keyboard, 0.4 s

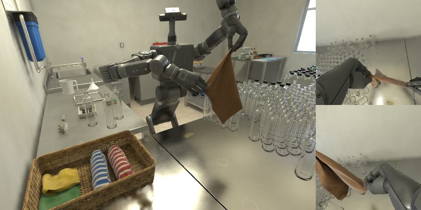R 196 216 733, 72 58 37, 45 0 -89, 0, tips 15 44 124, 22 53 126, 5 51 126, -13 47 121, -27 49 110. L 332 70 806, -30 95 -3, -86 -26 44, 0, tips 14 -45 124, 21 -52 126, 3 -47 125, -13 -47 121, -28 -49 110. Base. Camera 604, -2 38 93, 100 4 0

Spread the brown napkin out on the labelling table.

R> d22 f8 w9 i2 e1 l6 L> a3 r14 w1 k1 q11 j4
